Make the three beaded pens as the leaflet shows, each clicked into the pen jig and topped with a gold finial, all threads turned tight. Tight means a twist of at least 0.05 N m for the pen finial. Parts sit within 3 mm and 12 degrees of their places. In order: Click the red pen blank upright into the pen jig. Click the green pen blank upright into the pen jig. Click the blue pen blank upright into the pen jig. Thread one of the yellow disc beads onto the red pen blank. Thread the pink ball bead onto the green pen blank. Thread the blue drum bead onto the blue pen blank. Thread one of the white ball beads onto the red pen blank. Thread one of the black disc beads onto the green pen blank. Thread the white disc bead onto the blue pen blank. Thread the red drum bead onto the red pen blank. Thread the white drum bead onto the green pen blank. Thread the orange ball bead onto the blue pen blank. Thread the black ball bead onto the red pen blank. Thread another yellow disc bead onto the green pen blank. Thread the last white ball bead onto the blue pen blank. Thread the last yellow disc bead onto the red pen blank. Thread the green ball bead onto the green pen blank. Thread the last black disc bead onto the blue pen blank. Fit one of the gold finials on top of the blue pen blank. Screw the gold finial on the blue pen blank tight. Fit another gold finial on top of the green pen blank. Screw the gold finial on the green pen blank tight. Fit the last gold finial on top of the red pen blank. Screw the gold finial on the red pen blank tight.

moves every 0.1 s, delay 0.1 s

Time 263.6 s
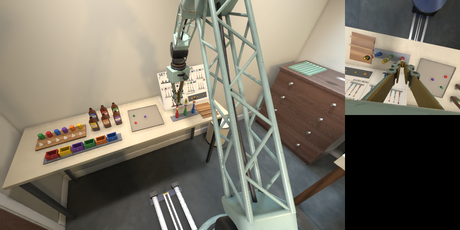C542 R509659462500600500409500458012e524494377

hold
R500500500
hold
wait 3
R500500500500500500510
hold
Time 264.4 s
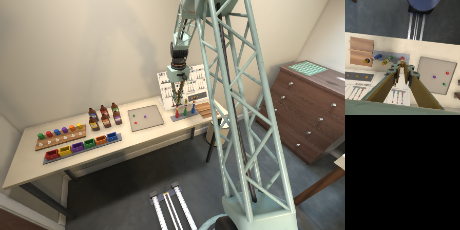C542 R509659462500600500407500463012e524494377

hold
hold
R500500500500493500500
R500500500500478500500
R500500500500465500500
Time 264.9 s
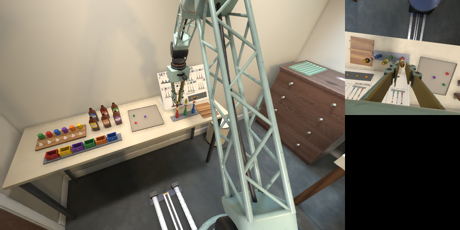C542 R509659462500600500409500459023e524494377

R499500500500460500500
R500500500500460500500
R500500500500460500500
R500500500500460501500
R500500500500459501500
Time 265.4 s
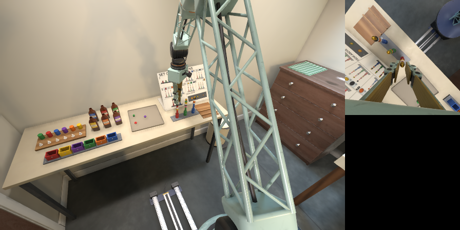C542 R509659462500600500457500409023e523494377

R500500500500459500500
R500500500500460500500
R500500500500460500500
R501500500500459500500
R500500500500459500500
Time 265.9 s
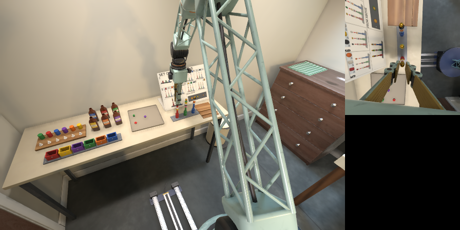C542 R509659462500600500532500405023e524494377

R500500500500460500500
R500500500500460500500
R499500500500460500500
R500500500500460500500
R500500500500460500500
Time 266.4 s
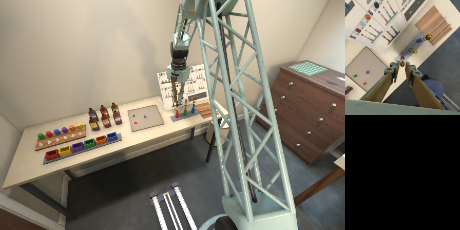C542 R509659462500600500589500454023e524494376

R500500500500459500500
R500500500500459500500
R500500500500460500500
R500500500500460500500
R500500500500460500500
